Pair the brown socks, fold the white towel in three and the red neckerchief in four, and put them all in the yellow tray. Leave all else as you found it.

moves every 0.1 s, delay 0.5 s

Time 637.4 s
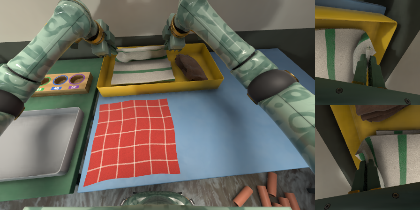C555 R510576379475581552507555417003e571557301 L454578374517581556493445583006e401560291

R506521468494500499500 L500518475494500500500
R504514479 L499512484
L499505493
R503503497
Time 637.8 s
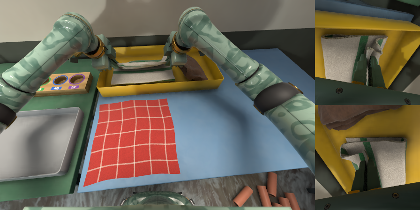C555 R512585364475586544508547412003e578564298 L455586361517586547493453588006e397563286

L498501499
R503502498499501500510 L498500499499499500510
R503501498499501500508 L498500499499499500505
R501500498499500500500
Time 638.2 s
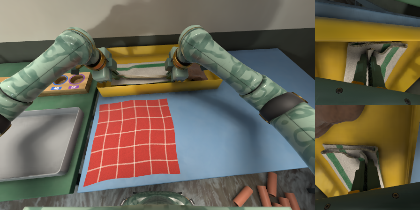C555 R512593353476589539508542410003e583568294 L456593353518589542493458591006e394565283

hold
R499500499499500500511 L500499499500500500511
hold
R500499499
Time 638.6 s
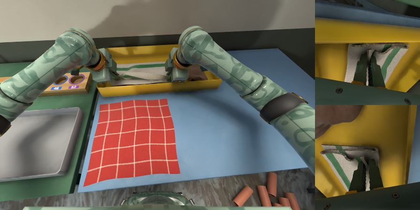C555 R513593353476589539507542409013e583568294 L455593352518589542493459591015e393565283

hold
R500498499 L501498499
R500492496 L501492496
R501487493 L501487493
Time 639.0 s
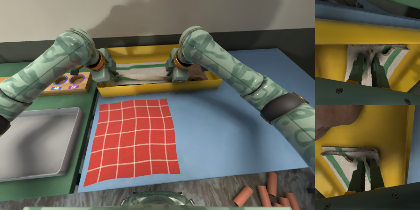C555 R513593352476589538507541409019e583568294 L455593352518589541492460591022e393565283

R501489494 L500489494
hold
hold
hold
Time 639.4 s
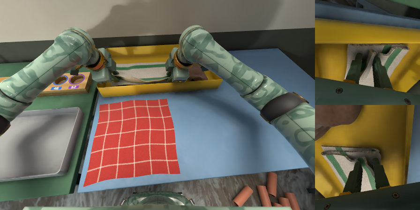C555 R513593352476590538507540409022e583568294 L456593352518589541492460591022e393565283

hold
hold
R500494499501500500500e503489499 L500494500e500493499
R500486499e504477498 L501486499501500500500e499482497
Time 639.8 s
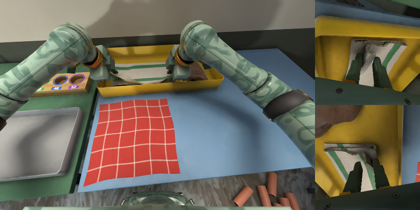C555 R513589350476590538507540409022e584566295 L456590350518589541492459591022e393563283

R500477499e503468496 L500477498e499472496
R500473498e502465496 L500473498e500468496
R500473499e501466495 L500473499e501469496
R500475499e500470494 L501475500e502472496
R500478499e499473494 L500477499e503474495
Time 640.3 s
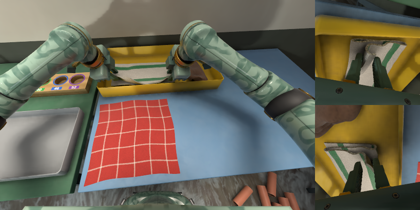C555 R513589351476589538507541409022e584566295 L456589351518589541492459591022e393564283

R500478499e498473494 L500478499e502475495
R500479500e498475494 L500480499e503476495
R500479500e498475494 L500480500e503476495
R500481499e498476494 L500480500e503477495
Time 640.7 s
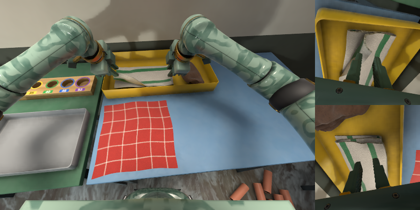C555 R513587356476589539507541409022e585561299 L456587356518589542492459591022e392560287

R500481500e498476494 L500480500e503476496
R500484500e497478494 L500484500e503479495
R500490500e497484494 L500491500e503484496
R500498500e499493497 L501498499499500500500
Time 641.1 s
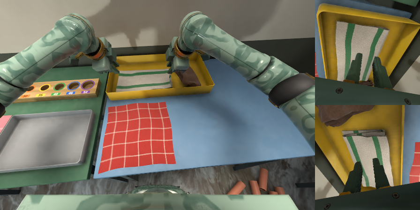C555 R513587360476589538507541409022e584559301 L456588360517589542492459591022e394559289

hold
hold
hold
hold
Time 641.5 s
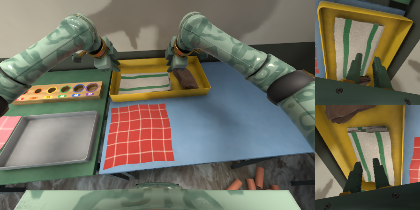C555 R513589364476589538507541409022e583558302 L456589364518589542492459591022e395558291

R498500485499498500500 L503500480500499500500
R496502472499496499504 L506503463498496500504
R494504473499491497500 L507504461496491500500
R492504482499487496507 L507504469493486500503
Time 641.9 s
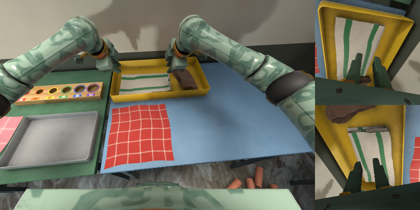C555 R513591365476589538507541409022e583557302 L456591365517590541492460591022e396557291

R490506489498485496500 L508506473492484501500
R488506490497484495504 L509507473491483501504
R487506489497484495500 L510507471491483500500
R487506489498484496503 L510506471491483500503
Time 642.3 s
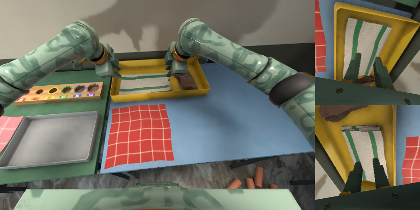C555 R512592358476590537511540409026e585558301 L457592355516590541489461591026e393558289

R487507490498484496500 L510507471491483500500
R488507490498484495503 L510507470491483501503
R487507490498484495500 L509507470491483501500
R487507490498484496503 L509507470492483500503
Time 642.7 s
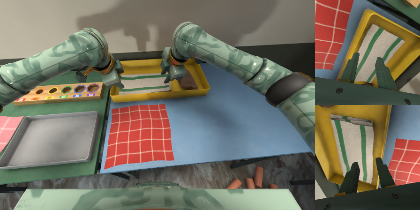C555 R508594353475592528534536413033e583558302 L461594344506594533467470590033e393556290

R487507490498484496500 L509507471492483500500
R487507489498484496504 L509507471491483501504
R487506490498484495500 L510507471491483501500
R487506490498484495503 L510507471491483500503
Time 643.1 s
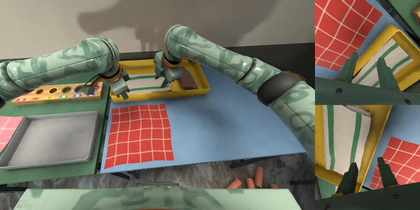C555 R502598349475595519555530422039e578558303 L465598332499597522446480582039e397552294

R487507490498484495500 L509507470491483500500
R487507490498485496503 L509506471492484500503e506501503
R487507490498485496500 L510506471492484500500
R486507489498484496503 L510507470491483500503
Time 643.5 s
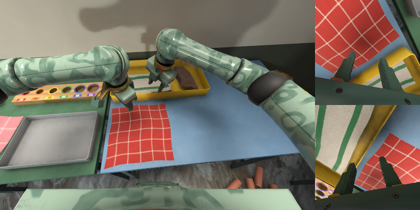C555 R497601345478597511574524437046e572559304 L468601320494599510428489568046e400549297

R487507490499484495500 L509507471491483501500
R487507490499484495504 L509507471492483501504
R487507490498484495500 L510507470492483500500
R487507490498484496503 L509507471491483500503
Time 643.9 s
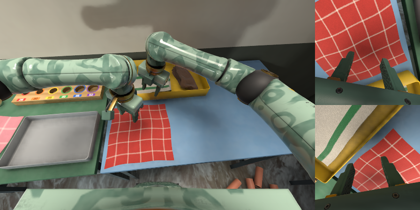C555 R492604341482598504586518452052e565559305 L472604310493600499415494552052e404548299

R487507490498484496500 L509507471491484500500e502511499
R487507490498484496503 L510506471492484500503e502512498
R487506490498484495500 L510506470492483500500e501512498
R488505491499486496500 L509506473492484500500e500510497
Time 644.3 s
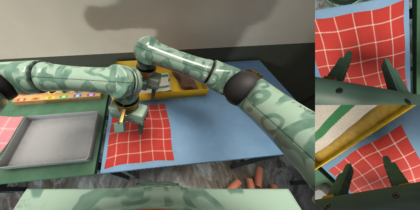C555 R486607337489599498597510476059e556559305 L476608296494599484404499527059e407548300

R492504494499491497500 L505504482494490500500e500508498
hold
R500500499
hold
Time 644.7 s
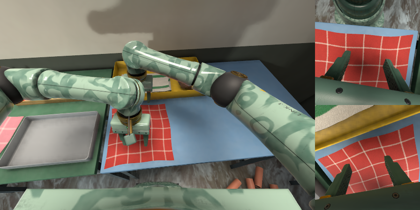C555 R480611333497600492600503499065e547559304 L480611284499596472400500503065e408552300

R500503500 L500503500
R498521504 L499520503
R498538507 L499537505
R499539506 L498538505
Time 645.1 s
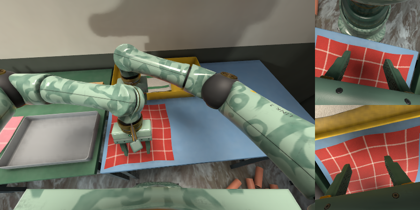C555 R477612331502600491599499510065e540559302 L482612278503594466400500491065e408555299

R499528503501500501484 L499528502501500500484
R500515500 L500515499
R500506499500500500476 L501506499501500500468
R500501500500500500500
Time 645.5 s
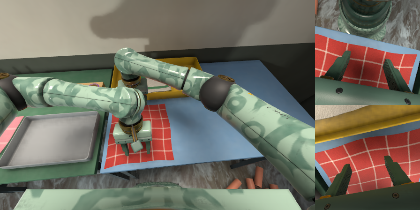C555 R477618332502600491599499510065e539561302 L482617279503594466400500491065e408557299

R499500500500500500490 L500500500500500500483
R500501500500500500490 L500501500
R500501500500500500490 L500501500500500500492
R500502500500500500490 L500502500500500500492
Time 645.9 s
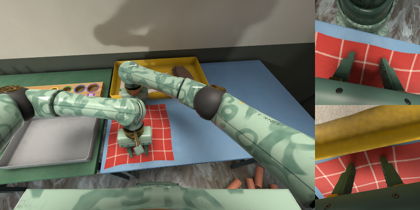C555 R477628333501600491599500510035e536566298 L481628280503594466400500491035e408565296

R500502499500500500494 L500502500500500500495
R501502499500500500494
R501501500 L500500499
R501500500
